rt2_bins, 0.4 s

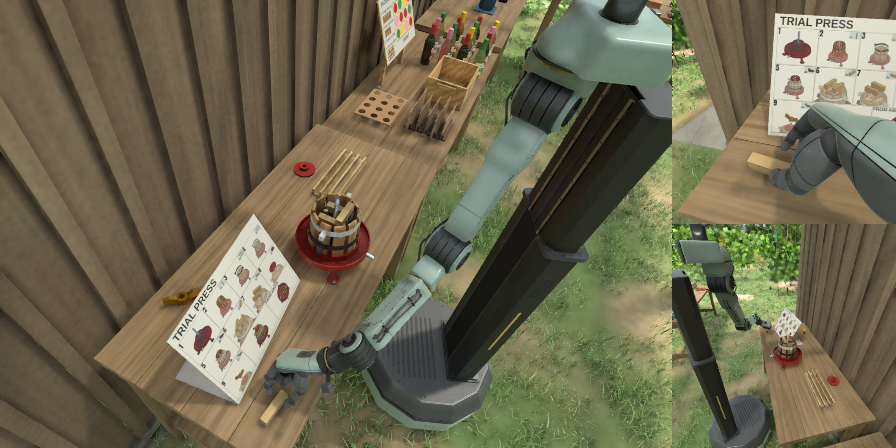R 598 461 55, 28 45 -85, 88 -48 4, 20, tips 19 29 149, 20 84 150, 8 52 90, -13 49 79. Base. Camera 518 817 1158, -2 -66 -75, -99 -7 8

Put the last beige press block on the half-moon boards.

0 128 128 109 128 130 126 211 128 128 128 128 128 128 128 128 128 128 128 128 128 128 128
